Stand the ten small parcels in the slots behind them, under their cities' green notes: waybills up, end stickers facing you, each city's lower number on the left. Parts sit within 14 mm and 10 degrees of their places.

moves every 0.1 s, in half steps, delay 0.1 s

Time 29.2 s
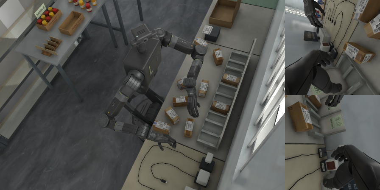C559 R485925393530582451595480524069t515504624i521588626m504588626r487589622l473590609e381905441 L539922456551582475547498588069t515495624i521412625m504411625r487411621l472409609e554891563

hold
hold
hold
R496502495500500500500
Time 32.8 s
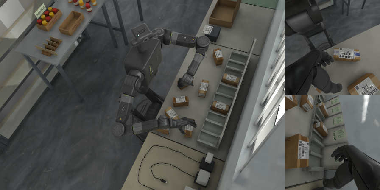C559 R523924424547582467577480560069t515504624i521588626m504588626r487589622l473590609e407899420 L529932524547586516578467446069t515495624i521412625m504411625r487411621l473409609e560870566

L493506553527528508500e496482486
L491510554527528508500e495484483
L491510554528528510500e495484483
L492516551526526510500e497496488
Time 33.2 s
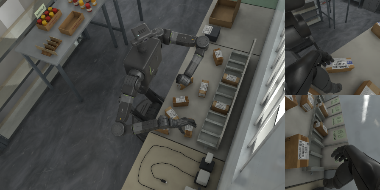C559 R523924424547582467577480560069t515504624i521588626m504588626r487589622l473590609e407898420 L528934534547585523567482428069t515495624i521412625m504411625r487411621l473409609e559866564

L493522549524524509500e495518489
L493530540518520507500
L495532528513514505500
L498524516508508503500
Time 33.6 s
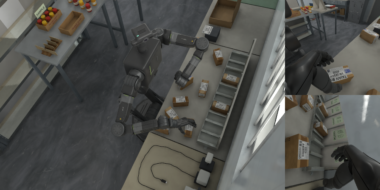C559 R523924424547582467577480560069t515504624i521588626m504588626r487589622l473590609e407899420 L526939543546584528555498417069t515495624i521412625m504411625r487411621l473409609e558871562

hold
hold
L499500503
hold
hold
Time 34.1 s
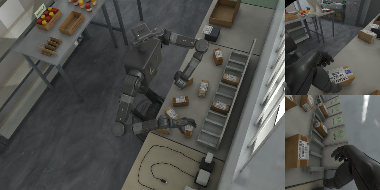C559 R523924424547582467577480560069t515504624i521588626m504588626r487589622l473590609e407899420 L526941544546584529554500416069t515495624i521412625m504411625r487411621l473409609e558872562

R498498505498492505500 L507516506
R496500511496484511500 L511534510
R493500514495474518500 L514548512
R493502518493470520500 L510552509t500498500i500503500m500503500r500503500l500503501
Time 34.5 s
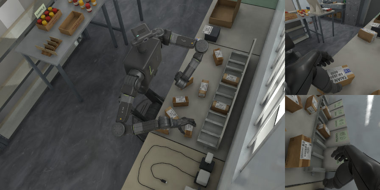C559 R522925426544584469572487568069t515504624i521588626m504588626r487589622l473590609e409896418 L528947546546584529554500416069t515495624i521412625m504411625r487411621l473409609e558875563

R493502518493466520500 L507548506t500495500i500505500m500505500r500505500l500505501
R491502519495466519500 L502536504i500505500m500505500r500505500
R490502517495464519500 L501520502t500496500i500505500m500505500r500505500l500499500
R490502517496464521500 Lt500496500i500505500m500505500r500505500l500497499
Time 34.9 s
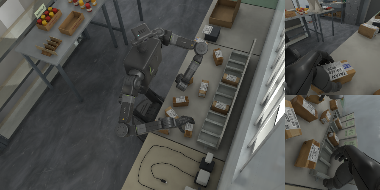C559 R520926430539589476554499584069t515504624i521588626m504588626r487589622l473590609e416896416 L529955546546584529554500416059t515491625i521417625m504417625r487416621l473413609e557880562

R493502518495464519500 L501500502t500496500i500505500m500505500r500505500
R491502519497464519500 Lt500496500i500501500m500505500r500505500l500499500
R491502519496464517500 Lt500499500m500501500r500506500l500501500
R490502517498464516500 Lt500494500i500503500r500504500
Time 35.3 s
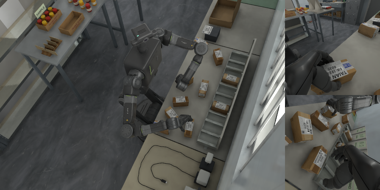C559 R518927433532593483530507595069t515504624i521588626m504588626r487589622l473590609e424898416 L529955546546584529554500416054t515490625i521419625m504421626r487422622l473410609e557880562

R491504519498462516500 Lt500488499i500506499m500502499r500501500l500501500
R490504517500462515500 Lt500485498i500506499m500503499r500501500l500501500
R491502519500462515500
R491502519500462515500 L499496503i500507500m500504500
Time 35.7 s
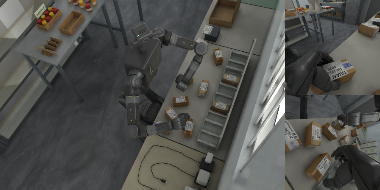C559 R515928437525596491501509600069t515504624i521588626m504588626r487589622l473590609e434899416 L529955546546584529554500416052t515488624i521420625m504421625r487422622l473413609e557880562

R491502519501462513500 L502476504t500487499l500501500
R490502517501462513500 L509452507500502500500m500505499
R489502520503462512500e535490500 L538438516500510500500
R491504519503462512500e533476495 L566438526498520501500e518424536
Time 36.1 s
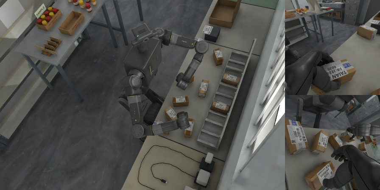C559 R513929440518598498473506596069t515504624i521588626m504588626r487589622l473590609e442899416 L532948547546584528551500414052t515488624i521421626m504421625r487422622l473414609e559874565

R491504519504460509500e529470492 L587446534500526500500e516410543
R490504517504460509500e529470492 L595454538500528500500e513422551
R488502518506462508500e530472494 L597462539500528500500e510442563
R488502518506462508500e531472495 L597466539499528498500e508452569
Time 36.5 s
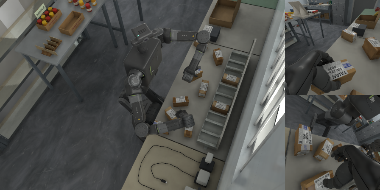C559 R511931444511599506447501585069t515504624i521588626m504588626r487589622l473590609e448893415 L552939554550585518534500406052t515488624i521421626m504421625r487422622l473414609e562858577

R490502517507460506500e530472498 L600468540499528498500e502456569
R491504519507460506500e532470499 L602468539499528498500
R491504519509460505500e530472500 L600470540502530499500
R488504518509460505500e531472502 L600470540502530499500e491476580
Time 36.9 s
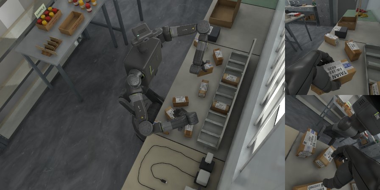C559 R509932448503599515423493563069t515504624i521588626m504588626r487589622l473590609e454887414 L576932562553584506511500401052t515488624i521421626m504421625r487422622l473414609e562850592

R488502518511462504500e529472503 L600470540500528500500e488480577
R489504520511462504500e532472504 L602468539499528498500
R490504517512460502500e530472504 L602468539499530498500e483490577
R489504516512460502500e530472504 L601470537499530498500e483516588
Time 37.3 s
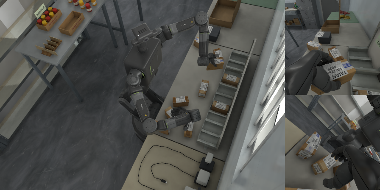C559 R507933452496598521410488542069t515504624i521588626m504588626r487589622l473590609e460881415 L594927568553584496493500400052t515488624i521421626m504421625r487422622l473414609e559846608

R490504517512462502500e528470505 L601472537499530498500e482536589
R488504518513462501500e529470507 L604474538499528498500e479540579
R490504517514462498500e527470508 L604478538499528498500e481524556
R489504516514462498500e527468508 L603484536499528498500e486514539
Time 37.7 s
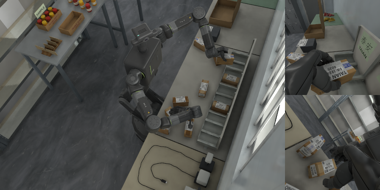C559 R505934455489595528402485514069t515504624i521588626m504588626r487589622l473590609e466875416 L616922576551584485473500404052t515488624i521421626m504421625r487422622l473414609e555852623

R489504516516462497500e528468510 L598502530499528498500e492510521
R487504516516464497500e526470510 L588522523499524498500
R487504516516464497500e527468512 L566550511499516498500
R489504516518464497500e522466510 L541568500
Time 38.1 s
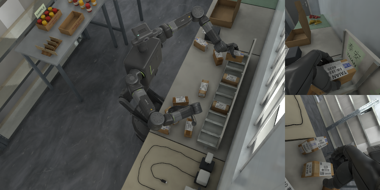C559 R503935459482592535402487486069t515504624i521588626m504588626r487589622l473590609e471868418 L634927580548584477457500410052t515488624i521421626m504421625r487422622l473414609e555855625

R488506514517464495500e519476509 L521570493500502500500
R487510514519464494500e511490506 L511556491
R487512514519466494500e512504508 L504526494499500498500
R489520516519468494500e512502508 L498506496
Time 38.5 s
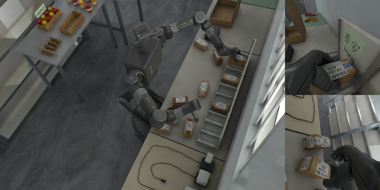C559 R500937463476587542408494460069t515504624i521588626m504588626r487589622l473590609e474866419 L638939579548584476456500410052t515488624i521421626m504421625r487422622l473414609e558861620

R490530513515474494500e515498509
R492534508509482496500e515504509 Lt502486499i499507499m500504500r500503499l500501500
R496522502506492498500
hold
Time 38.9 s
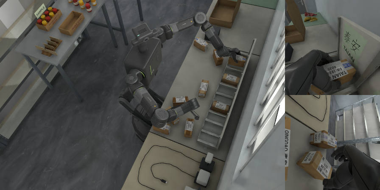C559 R499943465472585545415500448069t515504624i521588626m504588626r487589622l473590609e476866421 L638939579549584476456500410052t516488625i521421626m504421626r487422621l473415609e558861620

R497500499
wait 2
Lt500487498m501504499l500501500
R497498499
R496498495 L495496498
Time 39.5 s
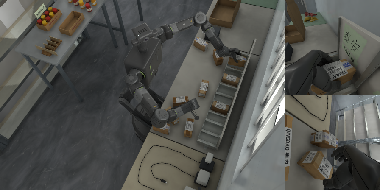C559 R499943465472584546415500448069t515504624i521588626m504588626r487589622l473590609e476866421 L638939579549584476456500410052t516488624i520421625m504421626r487423621l473416609e558861620

hold
L495494498
hold
Lt499486499m500503499l500501500
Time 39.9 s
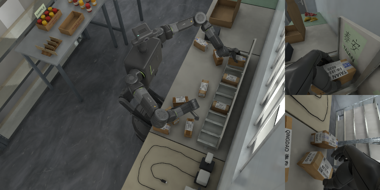C559 R499943464472584546415500448069t515504624i521588626m504588626r487589622l473590609e476866420 L637939579549584476456500410052t516488624i520421625m504421626r487423621l473416609e558861620

hold
R494506502 L499504498500502500500
R491520508 L506520498502508499500
R488534514 L510538498502510499500
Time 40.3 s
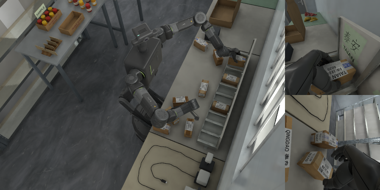C559 R499944465473585546415500448069t515504624i521588626m504588626r487589622l473590609e476867421 L637940579548584476455500411052t515488624i520421625m504421626r487422621l473417609e558862619

R489544516 L508548499
R492546512t500505500i500496500m500495500r500496500l500496500 L501548497500502500500t500492500i500504500m500502500r500501500
R493542505498500501500t500506500r500495500l500496500 L497538499t500499500i500501500m500501500r500501500
R494530501t500506500i500496500m500495500r500495500l500497500 L496524500t500501500i500499500m500499500r500499500l500499500
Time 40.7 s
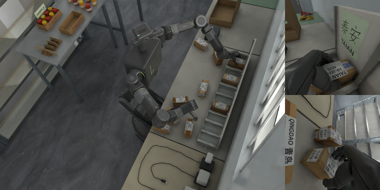C559 R497953467472584546415500448065t515507624i521586626m504586626r487587622l473586610e478873422 L639950579547584474452500412052t515488625i520420626m504421626r487422621l473417609e559868616

R496514500t500505500i500495500m500495500r500495500l499501499 L496508500t500501500i500498500m500498500r500498500l500498500
R497504499t500505500m500495500r500495500l499503498 Lt500501500i500498500m500497500r500497500l500497500
Rt500504500i500495500m500500499r500495500l499504498 Lt500502500i500497500m500497500r500497500
Rt500501500i500499500m500499500r500494500l499509498 Lt500505500i500494500m500493500r500492500l501497500
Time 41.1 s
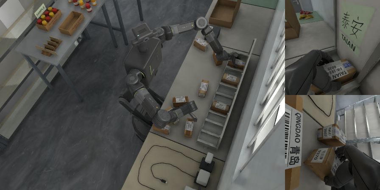C559 R497956467472585545415499448055t515512624i521581626m504581626r487581622l473582611e478874423 L639953578547584474452500412057t515491625i520418626m504418626r487420621l473414609e559869615

Rt500506500i500498500m500498500r500499500l499508498 L497498499t500504500l500499500
Rt500511499i500495499m500496499r500499500 L497488497t500502500m500496500
Rt500515498i500494499 L494464501l499499500
L483440507l500499500
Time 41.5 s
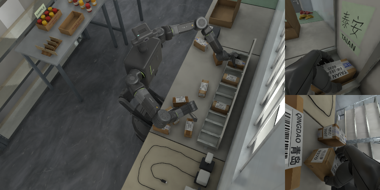C559 R497956467472585545415500448053t515513624i521581625m504581625r487581622l472590609e478874423 L639950578547584474452500412066t515494625i521413626m504412626r487412621l473412609e559867616

Ri500493500m500495500r500498499 L466424517501502502500e476472560
R498488501 L449426533507502506500l500499500
R498464501 L434448555515504515500
R501436497500506500500m500495499 L425472569521508524500t500501500i500499500m500499500r501498500l500498499
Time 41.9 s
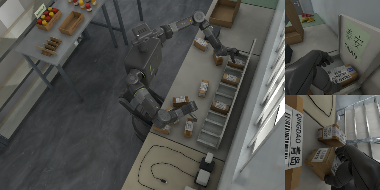C559 R497955467472585545415500448052t516514624i521581626m504581626r487581621l472590609e478873422 L631938583545586477451502413067t515494625i521413626m504412626r487412621l473410609e553861630

R508412488500516500500 L422488577525510526500e456498569
R516408482500526500500 L424494576525510528500e455506563
R521424478500534500500 L424496576526510530500
R525448476502538499500 L427496573524510531500
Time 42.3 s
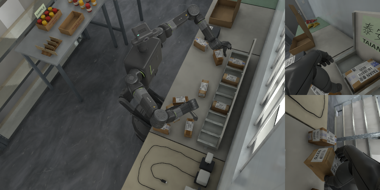C559 R501937465480585549407500463052t516514624i521580626m504580625r487580621l472590609e472864418 L613936602524597492443507418068t515495625i521412626m504412626r488411621l473413610e544861643

R526468474502540499500 L426500576524510531500e454514550
R526478474500540500500e480488489 L426500576524510531500
R525484476500540500500 L427500577524510531500
R525488476500540500500 L428500575522510532500
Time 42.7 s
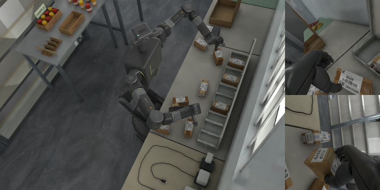C559 R506932460493585553401500487052t516514624i521580626m504580625r487580621l472590609e468862416 L600936616505600506437507423068t515495625i521412626m504412626r488411621l473413610e534864654

R525488476500540500500 L428502575521510533500
R525490476500540500500 L429506572520510531500
R525490476502540499500 L430514570520510531500
R526490475502540499500 L437522562518508527500
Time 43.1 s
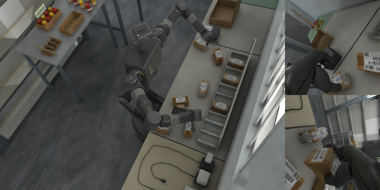C559 R512930456508585552401499516052t516514624i521580626m504580625r487580621l472590609e464863414 L584937632484596521430504428068t515495625i521412626m504412626r488411621l473413610e523867661

R526488475500540500500 L454528546513504520500
R526488475499540498500 L473526527507502512500
R525488476499540498500 L490514511
R526488475500540500500
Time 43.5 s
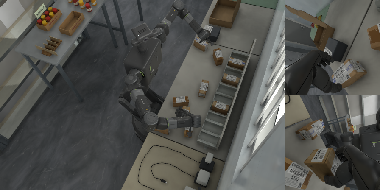C559 R519928451523585548410500543052t516514624i521580626m504580625r487580621l472590609e459863413 L576943641472591529428500431068t515495625i521412626m504412626r488411621l473413610e520868663

R527488477500540500500e482494495 L499498498500500500500
R525490478500540500500e484490494
R525490478500540500500e478492494
R525490478502540499500
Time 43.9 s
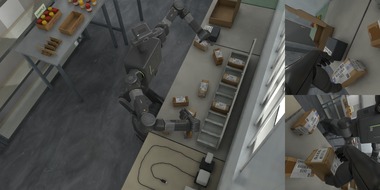C559 R525926446535585539426500567052t516514624i521580626m504580625r487580621l472590609e456862412 L576943641472591529428500431068t515495625i521412626m504412626r488411621l473413610e520867663

R527488477499540498500
R527488477499540498500
R526488480500538500500
R526488480502540499500
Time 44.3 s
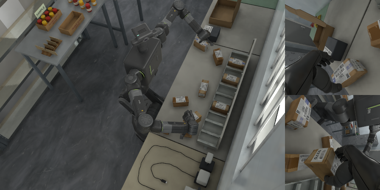C559 R531925441545585527448500586052t516514624i521580626m504580625r487580621l472590609e452861411 L576943641472591529428500431068t515495625i521412626m504412626r488411621l473413610e520867663

R528488479499540498500
R528488479499540498500
R528488479500540500500
R528488479500540500500
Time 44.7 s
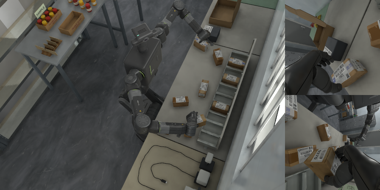C559 R538923436551585513475500597052t516514624i521580626m504580625r487580621l472590609e448861410 L576943641472591529428500431068t515495625i521412626m504412626r488411621l473413610e520867663

R528488479500540500500
R528488479501540497500
R529488481501540497500
R529490481500540500500e498484501
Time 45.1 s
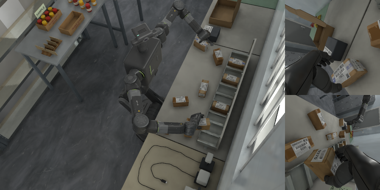C559 R544921431553585498504500600052t516514624i521580626m504580625r487580621l472590609e446859410 L576943641472591529428500431068t515495625i521412626m504412626r488411621l473413610e520867663

R531494480500538500500e503478503
R533504479499538498500
R534522477500538500500
R534540479500532500500
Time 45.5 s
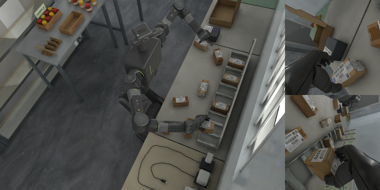C559 R551921426551585484531500595052t516514624i521580626m504580625r487580621l472590609e449856410 L576943641472591529428500431068t515495625i521412626m504412626r488411621l473413610e521867663

R531568482500522500500
R524582485
R517574488499504498500
R508550494
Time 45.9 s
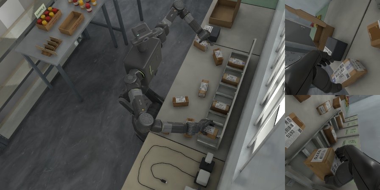C559 R557935423547585477544500590052t516514624i521580626m504580625r487580621l472590609e456863411 L576943641472591529428500431068t515495625i521412626m504412626r488411621l473413610e520867663

R502522499
hold
hold
hold
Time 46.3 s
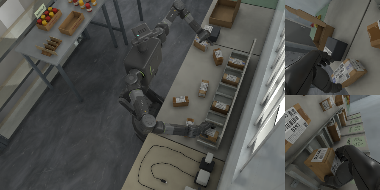C559 R558940422548584477544500590052t516514624i521580626m504580625r487580621l472590609e456866412 L576943641472591529428500431068t515495625i521412626m504412626r488411621l473413610e521867663

R504516494501498502500 L495514504
R509536492t499513499i499493499r501498500 L491532508
R508550492501498502500 L489546509
R503550497t499510499i499494499m500496499r501499500 L492550506t500498500i500502500m500503500r500503500l499499500
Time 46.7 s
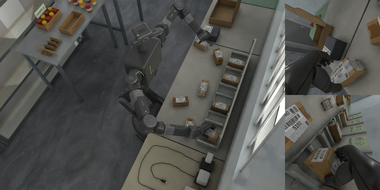C559 R559945421547585477543500590052t515513624i521580626m504580625r488580621l472590609e459870413 L575947643472591529428500431068t515495625i521412626m504412626r488411621l473413610e521867662

R499542498t500504500i500498500m500499500r499500500 L493546503t500496500i500504500m500505500r500505500l499502500
R497528499t501500500i501501500m500501500r499501500 L496536502m500505500r500505500
R497514499t500499500i501502500m500502500r499502500l500501499 L498520501t500497500i500504500m500505500r500505500
Rt500499500i500502500m500502500r500502500l500502499 Lt500497500i501504500m500505500r500505500l500503499
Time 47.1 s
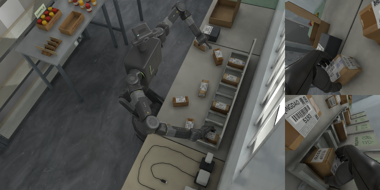C559 R559953421547585478543500590055t516512624i521581625m504581625r487581621l472590609e461875414 L574957643472591529428500431060t515492625i520416626m504416626r488415621l473415610e525868660

Rt500498500i500502500m500502500r500503500l500504499 Lt500497500i501504500m500506500r500505500
Rt500494500i500505500m500505500r500506500l499507498 Lt500496500i500505500m500506500r500505500l500503500
Lt500501500i500505500m500501500r500505500l500505500
R497494497t499497500l500501499 Li500505500m500500499r500505500l500505500
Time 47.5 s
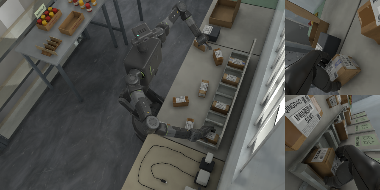C559 R559953421547585478543500590062t516508624i521586625m504585625r487586621l472594608e461875414 L574957643472591529428500431054t515490625i521421626m504421626r488421622l473418609e525868660

R495474498l500499500 Lt500497500i500501500m500502499r499500500l500506500
R490448502l500499500 Lt500489499i500502499m500504499r499500500
R476426510l499500500 Lt501484498i500504499m500505499r500501500
R455418517500502500500l499500500 L497492499t501485499
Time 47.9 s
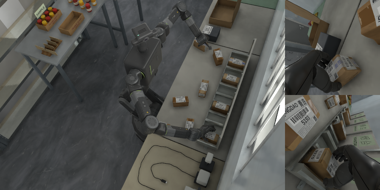C559 R558947421547585477543500590066t515506624i521587625m504587625r487588621l473589609e457869412 L574957643472591529428500431053t515490624i521422625m504422625r487422622l473425609e525868660

R430430526502508499500l500501500 L498472496t500486499i500508499m501506499l500502500
R409450533506514498500t500498500i500502500m500502500r501502500l500503499 L498448490500494500500
R395468534507520495500l500503499e395458489 L496440467500482500500
R396474532508522494500e395474495 L500444444502470499500m500506499
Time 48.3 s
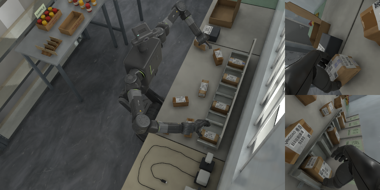C559 R543934427547585475549498587068t515506624i521588625m504588625r487589621l473590609e439857409 L574951642471591528430500429052t516489624i521422625m504422625r488422622l473427609e524867661

R414478522508524494500e404484500 L503460436503466501500
R439480509508524492500e424488505 L502476445501468502500e551494461
R451480502508524492500e429502507 L503484446500470500500e545500463
R465476489509526492500e431526508 L501486443500468500500
